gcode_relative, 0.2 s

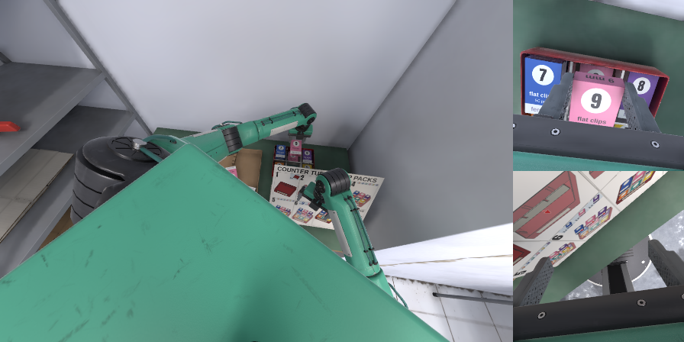R 424 24 1010, 0 0 -100, 0 -100 0, 110. L 726 280 946, 12 7 -99, 53 -85 0, 56. Base. Camera 109 45 1657, 40 33 -85, 64 -77 0

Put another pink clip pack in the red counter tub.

T2 G91 G1 X-1.3 Y-1.5 Z-20.0 A1.5 B-2.4 C0.0 S46.2
